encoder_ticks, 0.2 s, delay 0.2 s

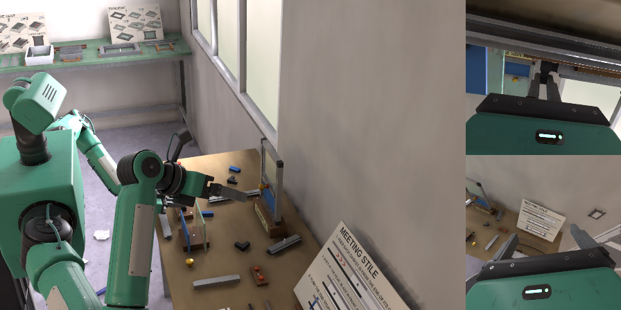R joints 75 73 -18 127 -95 94 11, 472 -368 635, 83 17 -54, 41 -84 36, 110. L joints 17 75 -75 112 -60 -52 -48, 490 431 64, 97 0 -26, -1 100 0, 14. Torso joints 776. Base. Camera 259 -1249 1253, 22 84 -50, 97 -26 -1
2901,2874,1849,3497,964,3120,2170,110,2244,2906,1199,3323,1368,1454,1498,14,776,0,0,2048

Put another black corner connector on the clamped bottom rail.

2903,2873,1848,3497,964,3121,2171,110,2240,2921,1202,3309,1348,1467,1533,0,776,0,0,2048
